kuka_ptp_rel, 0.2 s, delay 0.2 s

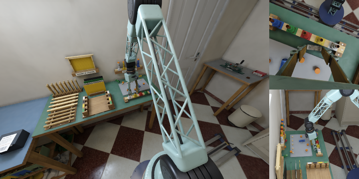R joints 5 45 102 -6 44 165, 744 -86 22, -20 -5 -98, -24 97 0, 75. Torso joints 160. Camera 59 179 710, 70 -28 -66, -37 -93 0

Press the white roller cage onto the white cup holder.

GRIP(59.1)
